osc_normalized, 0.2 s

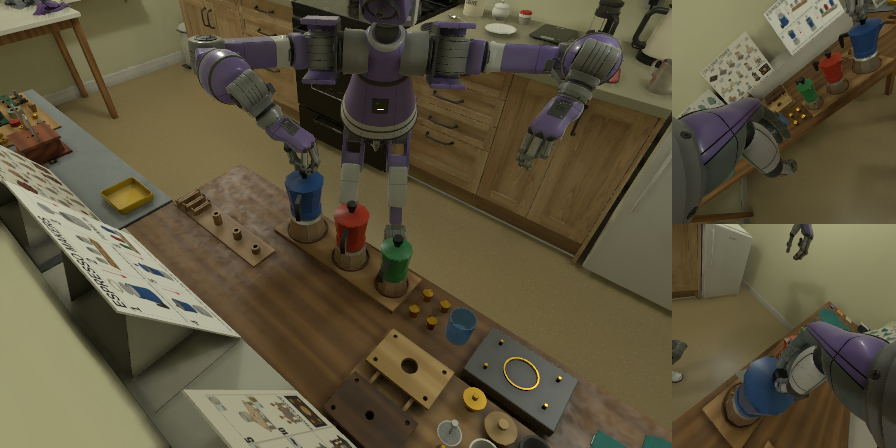R 450 -185 236, -4 5 -100, 30 95 4, 15, tips 13 31 124, 23 60 125, 6 63 125, -10 41 63. L 459 340 304, 0 0 -100, -77 64 0, 34, tips 15 -22 124, 24 -71 125, 6 -72 126, -10 -40 66. Base. Camera 1257 -23 832, -71 -7 -70, -10 100 0

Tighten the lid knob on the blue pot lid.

[0.001, -0.005, 0.004, -0.006, 0.004, -0.177, 1.00, 0.000, 0.000, 0.000, 0.000, 0.000, 0.000, 0.000, 0.000, 0.000, 0.000, 0.000, -0.008, 0.000, 0.000, 0.000, 0.000, 0.000, 0.000, 0.28, 0.000, 0.000, 0.000, 0.000, 0.000, 0.000, 0.000, 0.000, 0.000, 0.000, 0.000, 0.000, 0.000, 0.000, 0.000]
